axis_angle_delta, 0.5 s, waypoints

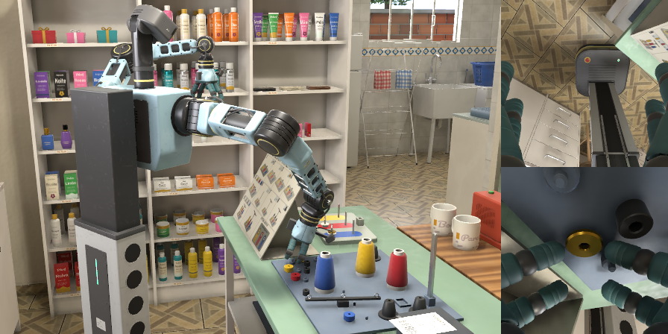R 228 -435 10, -16 30 -94, -88 -48 0, 26, tips 19 -21 109, 19 22 109, -19 21 109, -19 -21 109. L 472 147 417, 0 0 -100, 0 -100 0, 112, tips 19 66 131, 19 -66 131, -19 -66 131, -19 66 131. Base. Camera -1008 -1306 672, 75 62 -24, 64 -77 -1

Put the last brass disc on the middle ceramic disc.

right position: 0.0 0.0 -0.1; rotation: 0.85 0.40 -0.33 0.2; gripper: 1.3; thumb: 0.0 0.6 -0.2; index: 0.0 -0.7 -0.2; middle: 0.0 -0.8 -0.2; ring: 0.0 0.8 -0.2
left position: 0.0 0.0 0.0
base: 0.0 0.0 0.0
